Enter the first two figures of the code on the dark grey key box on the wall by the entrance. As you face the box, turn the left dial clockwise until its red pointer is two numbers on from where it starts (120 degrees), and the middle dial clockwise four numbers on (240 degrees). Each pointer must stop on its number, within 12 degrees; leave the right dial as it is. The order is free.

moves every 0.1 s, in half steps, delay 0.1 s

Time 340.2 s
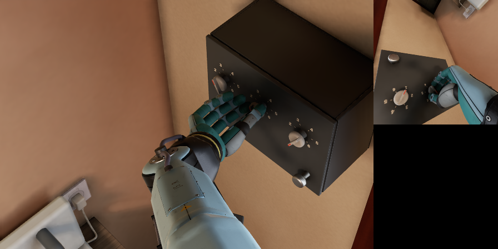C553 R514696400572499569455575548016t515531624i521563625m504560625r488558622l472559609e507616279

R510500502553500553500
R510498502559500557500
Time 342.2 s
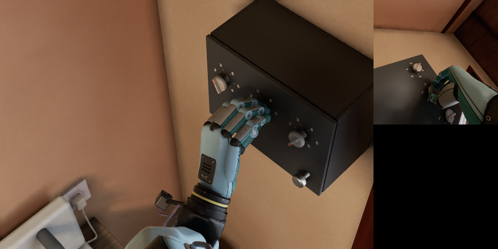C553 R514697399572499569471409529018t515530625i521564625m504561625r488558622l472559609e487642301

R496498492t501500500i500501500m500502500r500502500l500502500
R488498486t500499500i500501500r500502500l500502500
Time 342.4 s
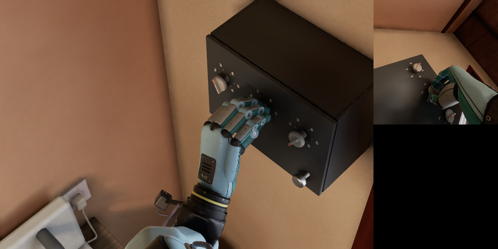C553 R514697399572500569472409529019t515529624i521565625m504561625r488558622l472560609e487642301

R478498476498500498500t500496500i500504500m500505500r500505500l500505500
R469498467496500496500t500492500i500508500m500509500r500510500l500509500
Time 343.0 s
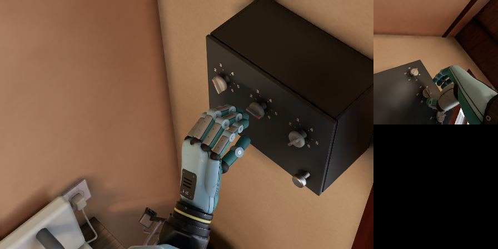C553 R505696392572500569467412534046t515517625i521579625m504577625r487573622l472576610e485640295

R457498455486500488500t500489500i500511500m500511500r500514500
R463498461488500488500t500489500i500511500m500511500r500513500l501507498
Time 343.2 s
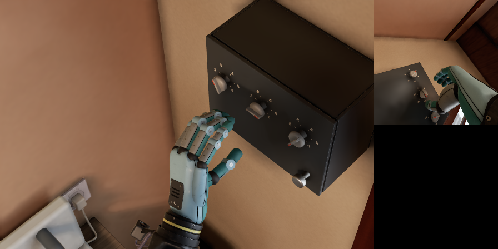C553 R500696387573500569463416539063t515508625i521588625m504586625r487585622l472589609e485637290

R473500472490500492500t500489500i500511500m500510500r500512499l500509497
R482498480494500494500t500489500i500509500m500510500r500511499l500508497
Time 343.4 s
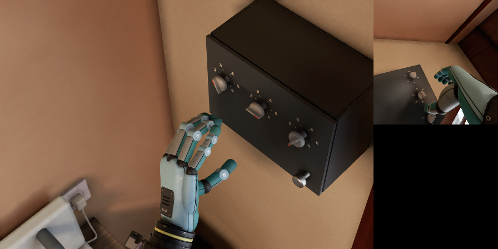C553 R498697384572500569460418541078t515501625i521595626m504593625r487593622l473591609e484636287

Rt500489499i500508499m500511500r500510500l499511495
R498498494t500490498i500507498m500510500r500510500l499510495
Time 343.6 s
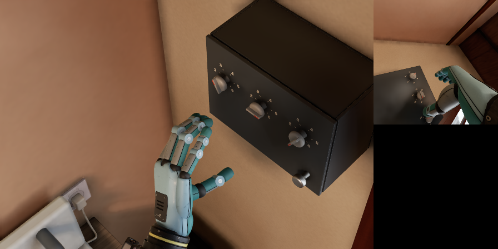C553 R497697383572500569460419542088t515495625i521600625m504598625r487598621l473596607e484636287

Ri500505499
Rt500497499
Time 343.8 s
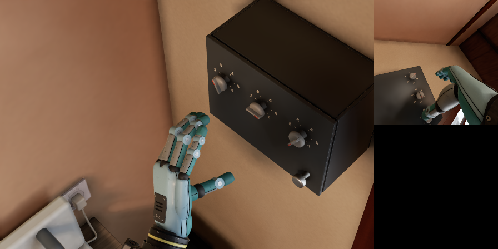C553 R496697383572500569459419542096t515489623i521606624m504605625r487606622l472603603e484636286

Rr500501500
hold
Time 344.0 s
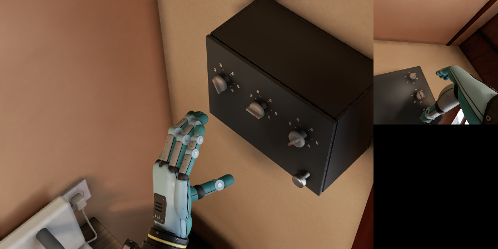C553 R496697383572500569459419542096t515488623i521606624m504606625r487606622l472604602e484636286

hold
hold
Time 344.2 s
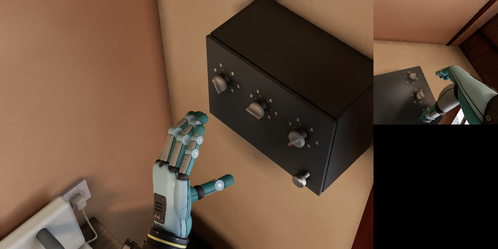C553 R496697383572500569459419542096t515488623i521606624m504606625r487607622l472604602e484636286

hold
hold
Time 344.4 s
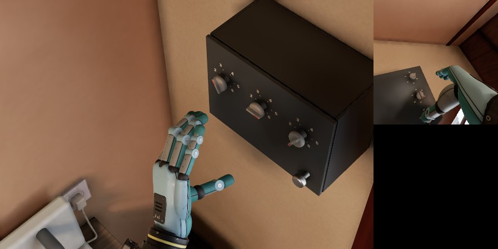C553 R496697383572500569459419542096t515488623i521606624m504606625r487607622l472604602e484636286

hold
hold
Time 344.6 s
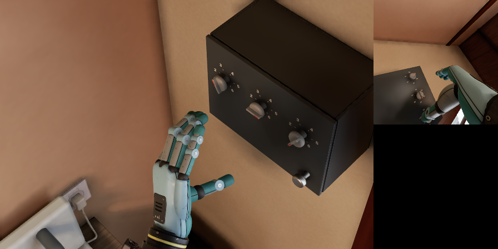C553 R496697383572500569459419542096t515488623i521606624m504606625r487607622l472604602e484636286

hold
hold
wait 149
done
